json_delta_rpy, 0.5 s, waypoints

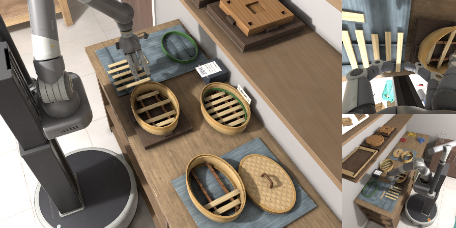R 428 187 941, 2 -21 -98, 8 -98 21, 23, tips 0 -25 158, 30 124 157, 0 22 161, -30 125 157. Base. Camera 148 -1014 2134, 23 57 -79, 93 -37 0

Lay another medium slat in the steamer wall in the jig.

{"arm": {"position": {"x": -20.4, "y": 145.1, "z": -49.5}, "rotation": {"roll": 1.8, "pitch": 0.2, "yaw": -0.2}, "thumb": {"thumb_x": 0.0, "thumb_y": 0.6, "thumb_z": 0.0}, "index": {"index_x": 0.0, "index_y": -0.2, "index_z": 0.3}, "middle": {"middle_x": 0.0, "middle_y": -0.8, "middle_z": -0.2}, "ring": {"ring_x": 0.0, "ring_y": -0.2, "ring_z": 0.2}}, "base": {"forward": 0.2, "left": 0.0, "turn_left": 0.0}}
